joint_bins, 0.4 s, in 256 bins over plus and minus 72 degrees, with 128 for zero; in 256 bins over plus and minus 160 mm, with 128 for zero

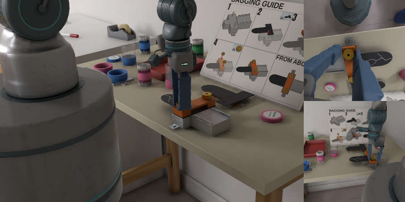R joints 9 37 135 0 7 24, 393 -61 64, 0 0 -100, 54 84 0, 35. Torso joints 255. Camera -359 -749 514, 63 67 -40, 71 -70 -6

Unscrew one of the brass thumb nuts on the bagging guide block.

131 129 125 128 130 216 99 128
